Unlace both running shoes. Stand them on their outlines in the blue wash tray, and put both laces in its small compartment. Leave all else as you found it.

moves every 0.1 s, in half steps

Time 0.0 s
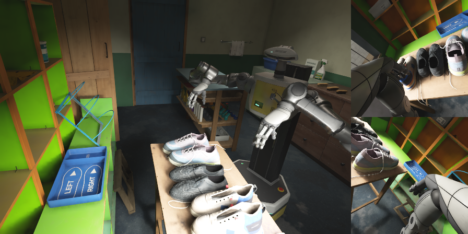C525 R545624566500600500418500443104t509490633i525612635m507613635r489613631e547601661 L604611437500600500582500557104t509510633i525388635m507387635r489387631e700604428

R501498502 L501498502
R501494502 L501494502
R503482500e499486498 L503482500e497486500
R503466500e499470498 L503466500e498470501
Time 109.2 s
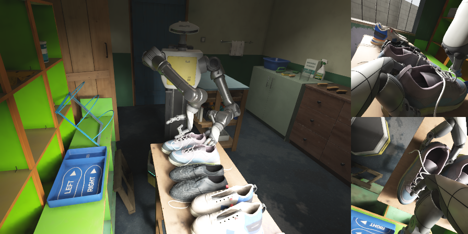C525 R503632488412547492547588496058t510500634i517601635m507547580r489543571e476547534 L542657492423563490488502599066t512493634i528411635m509410635r490407631e615648600

R494500495500506533500 Lt505450488
R495502496500504526500 Lt505450488
R498502497499504518500 Lt505450488
R500502497500502513500 Lt505450488
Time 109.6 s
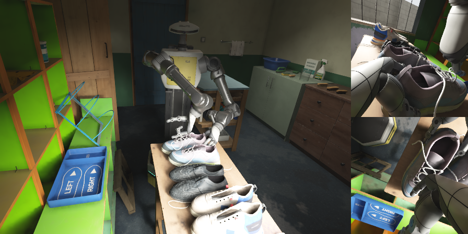C525 R502631488404529496529595494058t510500634i517601635m507547580r489543571e486553536 L542657492423563490488502599066t512493634i528411635m509410635r490407631e615648600

R502502499 Lt505450488
Lt505450488
Lt505450488
Lt505450488
Lt505450488
Lt505450488
R499500498 Lt505450488
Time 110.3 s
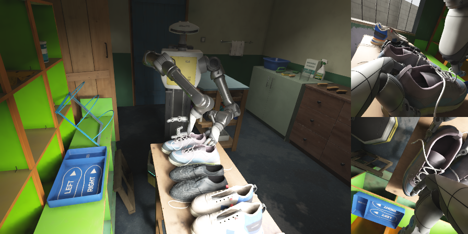C525 R502631488404527496527596494058t510500634i517601635m507547580r489543571e487554536 L542657492423563490488502599066t512493634i528411635m509410635r490407631e616648600

Lt505450488
Lt505450488
Lt505450488
Lt505450488
R500500500500500497500 Lt505450488
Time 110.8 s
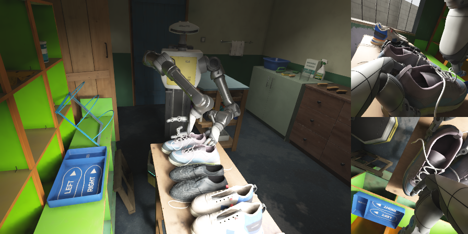C525 R501630488404527496527596494058t510500634i517601635m507547580r489543571e487554536 L542657492423563490488502599066t512493634i528411635m509410635r490407631e616648600

R497500500501500492500 Lt505450488
R494498499501500484500 Lt505450488
R492494499500500474500 Lt505450488
R490492500500500467500 Lt505450488
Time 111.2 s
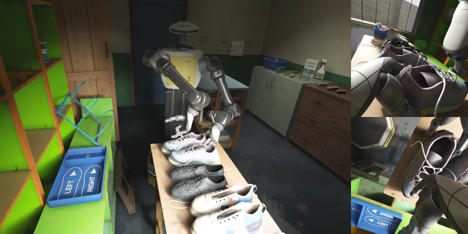C525 R500630488408540496540591495058t510500634i517601635m507547580r489543571e480549535 L542657492423563490488502599066t512493634i528411635m509410635r490407631e615648600

R487490500500500464500 Lt505450488
R484490499500500462500 Lt505450488
R484492499500500462500 Lt505450488
R486494498501498459500 Lt505450488
